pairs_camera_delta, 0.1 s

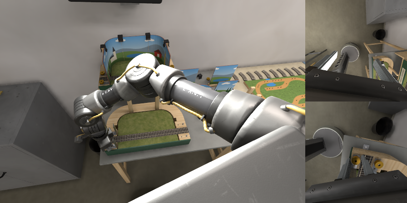R -217 211 706, 0 62 78, -54 -66 52, 31. L -478 146 228, 0 61 79, 21 -77 60, 110. Base. Head -23 52. Camera 768, 0 -62 -79

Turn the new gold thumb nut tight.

R: position x=+0 y=+0 z=+0 rotation rx=+0.0 ry=-18.6 rz=-23.9 grip=+1 | L: position x=+0 y=+0 z=+0 | base forward=+0 left=+0 turn_left=+0.0 | head pan=+0.1 tilt=+0.0
